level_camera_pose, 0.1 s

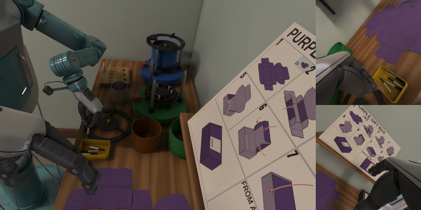R -113 265 161, 29 96 -3, 95 -29 -11, 96, tips 15 -12 123, 21 106 124, 4 106 125. L -187 573 571, -16 99 0, -95 -15 27, 0, tips 15 -37 124, 16 -54 126, 6 -44 68. Base. Camera 710, 6 63 77, 100 -10 0
R472566290529596497595471489096t500500500i500500500m500500500 L453643393484599500405485527000t500500500i500500500m500500500 B500500500

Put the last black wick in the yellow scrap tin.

L453644393481598500405482527000t501495498i501506498
